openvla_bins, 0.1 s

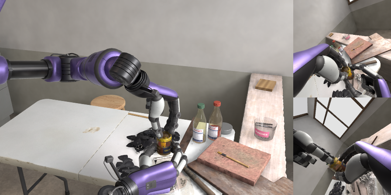R 70 204 1320, 17 -42 89, 98 4 -17, 50, tips 26 43 217, 42 119 219, 11 119 219, -18 75 98, -39 73 89. L 71 130 1295, 7 91 41, -68 34 -65, 29, tips 24 -55 218, 42 -106 220, 11 -115 219, -18 -75 98, -39 -73 89. Camera 935, -2 -90 -44

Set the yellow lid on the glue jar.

128 128 128 128 128 128 54 128 128 128 128 128 128 128 128 128 128 128 128 128 128 128 128 128 129 128 128 128 22 128 128 128 128 128 128 128 128 128 128 128 128 128 128 128
